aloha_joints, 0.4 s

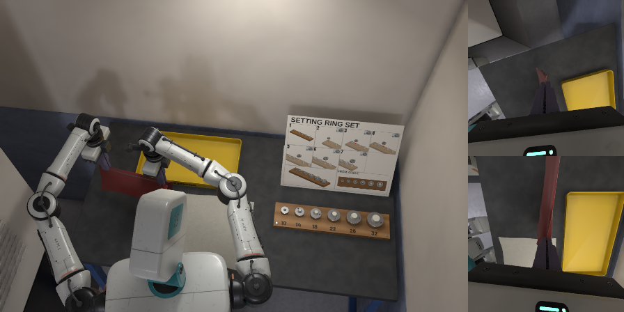R joints 98 -5 -81 54 91 -102 -10, 523 45 186, 0 0 -100, 94 -35 0, 3. L joints 106 27 -100 54 -77 96 -84, 600 249 186, 0 0 -100, 94 -35 0, 2. Torso joints 350. Base. Camera -394 -168 1739, 54 -3 -84, -8 -100 -2
[1.849, 0.473, -1.752, 0.946, -1.337, 1.675, -1.467, 0.02, 1.716, -0.079, -1.409, 0.941, 1.597, -1.774, -0.175, 0.02, 0.350, 0.000, 0.000, 0.000]

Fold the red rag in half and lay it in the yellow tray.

[1.854, 0.485, -1.752, 0.969, -1.338, 1.674, -1.457, 0.04, 1.718, -0.077, -1.407, 0.952, 1.599, -1.778, -0.165, 0.04, 0.350, 0.075, -0.005, -0.127]
